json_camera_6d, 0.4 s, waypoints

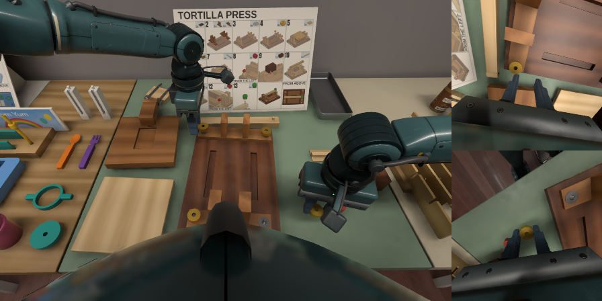R 186 119 452, 1 63 78, -97 -19 16, 27. L -80 -67 581, 0 65 76, -7 76 -64, 32. Base. Head 0 51. Camera 504, 0 -63 -78
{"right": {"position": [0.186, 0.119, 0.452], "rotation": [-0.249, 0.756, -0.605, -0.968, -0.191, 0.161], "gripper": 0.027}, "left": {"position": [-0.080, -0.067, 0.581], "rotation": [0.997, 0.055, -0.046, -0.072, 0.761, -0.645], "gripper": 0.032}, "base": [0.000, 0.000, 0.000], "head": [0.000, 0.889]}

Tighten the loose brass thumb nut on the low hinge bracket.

{"right": {"position": [0.132, 0.117, 0.443], "rotation": [0.420, 0.704, -0.572, -0.907, 0.329, -0.261], "gripper": 0.000}, "left": {"position": [-0.063, -0.081, 0.598], "rotation": [0.989, -0.115, 0.090, 0.146, 0.757, -0.637], "gripper": 0.032}, "base": [0.000, 0.000, 0.000], "head": [0.000, 0.888]}
